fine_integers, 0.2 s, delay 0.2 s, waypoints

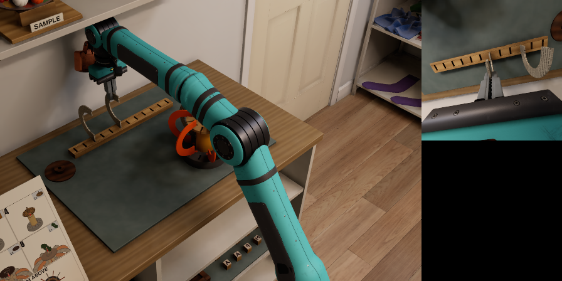R 937 139 141, -4 -1 -100, -15 99 0, 3. Base. Camera -365 741 1176, 60 -46 -65, -59 -81 3
93662,13907,14119,2275,-30956,51,319,0,0,0

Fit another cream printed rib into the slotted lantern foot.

92548,13541,16865,2242,-30891,85,18,14,98,3
